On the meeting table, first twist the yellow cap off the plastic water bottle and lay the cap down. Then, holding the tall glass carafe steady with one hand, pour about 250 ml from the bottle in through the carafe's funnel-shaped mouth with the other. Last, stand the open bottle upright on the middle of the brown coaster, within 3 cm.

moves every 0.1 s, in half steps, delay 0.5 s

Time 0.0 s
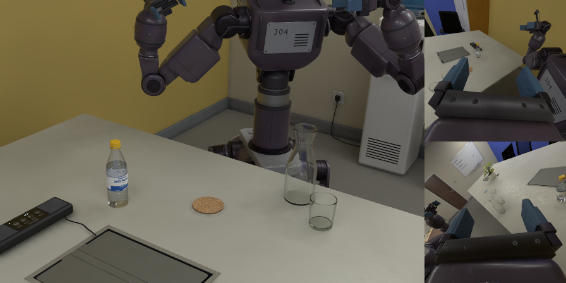C524 R467600751541508409416541465094e445682798 L610588733403507475476507597094e694661759

hold
R498504494503500501500 L489506495497500499500
R495512482504500502500 L473512489493500497500
R489526464507500503500 L448524480485498493500
R485538447512502504500 L424536470477498491500
R482544439515502504500 L410544465473498489500
R481546438516502506500 L406546463472498488500
R483546436516502506500 L407548464469498487500
R483546436515502507500 L407550464469498487500
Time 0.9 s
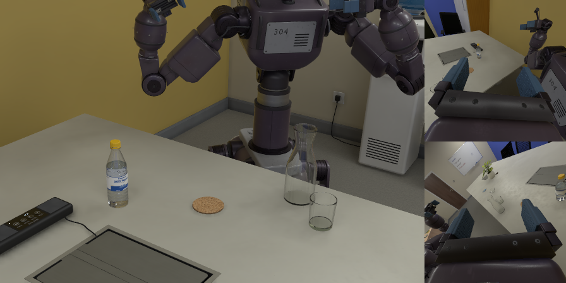C524 R466601750541510409415541466094e445682798 L607589732403507475476510596094e693662758

R484546438513502505500e506506488 L409552463468496485500
R484548438513502505500 L411554462467496484500
R484548438513502505500 L418554462468498481500
R484548438513502508500 L425552464466498479500
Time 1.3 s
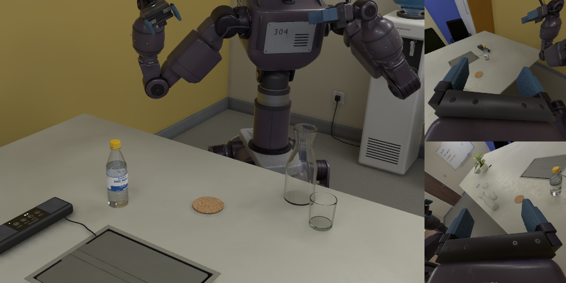C524 R462611736540522411414541472094e447684798 L586599724405510471476533591094e683664752

R487548439510502508500 L434552468466498479500
R487548439510502508500 L441552470468498478500
R487548439510502508500 L448550470468498478500
R487548439510502508500e502500479 L455548473468500478500
